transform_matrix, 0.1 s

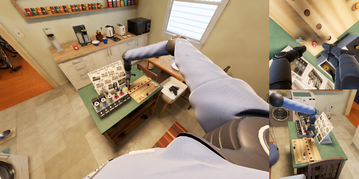R 903 -174 936, -1 0 -100, -92 39 1, 50, tips 0 -37 177, 15 36 178, -15 35 178. Base. Head -17 49. Camera 150 -13 1717, 62 -20 -76, -29 -96 1
matrix: -0.388 -0.922 -0.007 0.903 -0.922 0.388 0.003 -0.174 -0.001 0.007 -1.000 0.936; gripper: 0.050; thumb: 0.000 -0.037 0.177; index: 0.015 0.036 0.178; middle: -0.015 0.035 0.178
base: 0.000 0.000 0.000
head: -0.294 0.847

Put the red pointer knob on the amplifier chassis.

matrix: -0.390 -0.921 -0.002 0.902 -0.921 0.390 0.000 -0.173 0.000 0.002 -1.000 0.927; thumb: 0.000 -0.036 0.176; index: 0.015 0.035 0.178; middle: -0.015 0.035 0.177
